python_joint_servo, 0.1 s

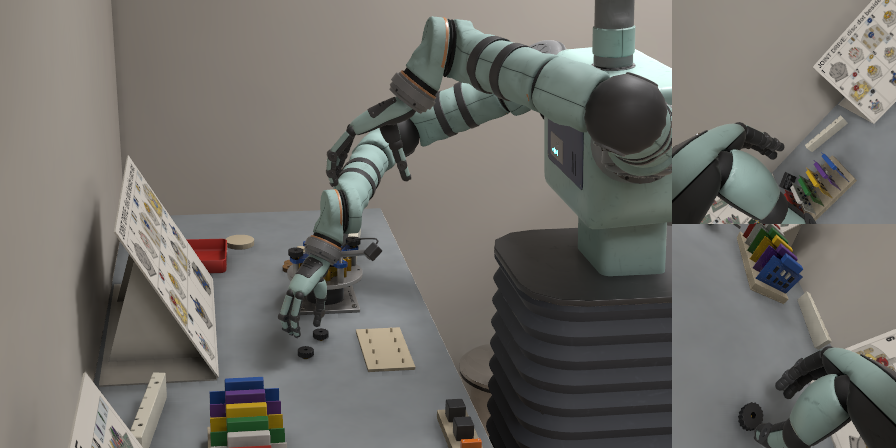R joints 61 35 -73 90 58 -55 52, 503 -24 60, 0 0 -100, 77 64 0, 38, tips 12 14 104, 17 65 106, 4 65 105. L joints 100 88 -70 126 110 -91 91, 437 240 404, 0 0 -100, -100 0 0, 81, tips 13 10 103, 18 -89 104, 3 -90 105. Torso joints 306. Base. Camera 646 1688 859, -11 -94 -34, -99 11 0
right.servo_j([1.058, 0.613, -1.277, 1.571, 1.015, -0.959, 0.901])
right.gripper.move(0.038)
right.move_thumb(0.012, 0.014, 0.104)
right.move_index(0.017, 0.065, 0.106)
right.move_middle(0.004, 0.065, 0.105)
left.servo_j([1.741, 1.544, -1.225, 2.203, 1.925, -1.596, 1.591])
left.gripper.move(0.081)
left.move_thumb(0.013, 0.010, 0.103)
left.move_index(0.018, -0.089, 0.104)
left.move_middle(0.003, -0.090, 0.105)
torso.move(0.306)
base.move(0.000, 0.000, 0.000)

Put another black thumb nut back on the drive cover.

right.servo_j([1.051, 0.604, -1.279, 1.558, 1.006, -0.950, 0.896])
